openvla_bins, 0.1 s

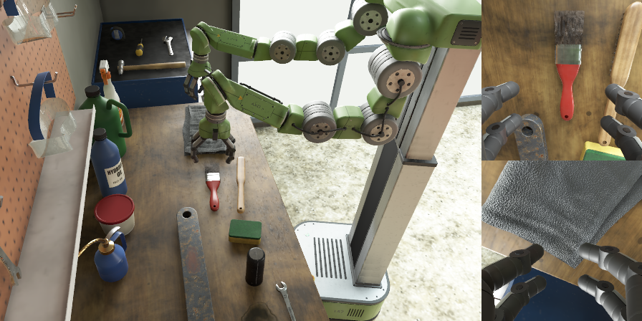R -179 -278 1630, -14 77 62, -72 35 -60, 34, tips 18 -25 147, 18 25 146, -18 25 146, -18 -25 147. L -90 -16 1234, -11 72 68, 99 3 13, 84, tips 19 50 147, 18 -50 147, -18 -50 147, -18 50 147. Camera 952, 3 -75 -66

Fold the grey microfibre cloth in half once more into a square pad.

129 128 129 128 118 117 69 128 128 128 128 128 128 128 128 128 128 128 128 135 138 114 128 128 128 171 128 128 128 128 128 128 128 128 128 128 128 128
